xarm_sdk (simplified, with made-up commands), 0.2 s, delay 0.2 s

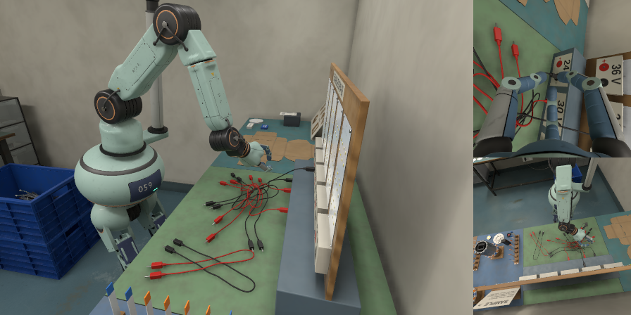R 428 278 128, 17 80 -58, 90 11 42, 22, tips 0 -19 147, 16 9 146, -17 9 146. Base. Camera 860 -543 556, -52 75 -40, 82 57 -1
arm.set_servo_cartesian([428.4, 277.6, 128.2, 144.4, -44.3, 123.8])
arm.set_gripper_position(129)
arm.move_thumb(0.0, -18.7, 146.8)
arm.move_index(16.1, 9.3, 146.5)
arm.move_middle(-16.6, 9.3, 146.2)
base.move(0.0, 0.0, 0.0)

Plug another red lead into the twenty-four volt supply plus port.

arm.set_servo_cartesian([386.8, 287.0, 86.6, 145.8, -43.3, 140.1])
arm.set_gripper_position(132)
arm.move_thumb(0.0, -19.2, 146.9)
arm.move_index(16.5, 9.4, 146.4)
arm.move_middle(-17.1, 9.6, 146.2)
base.move(0.2, 0.1, 0.0)
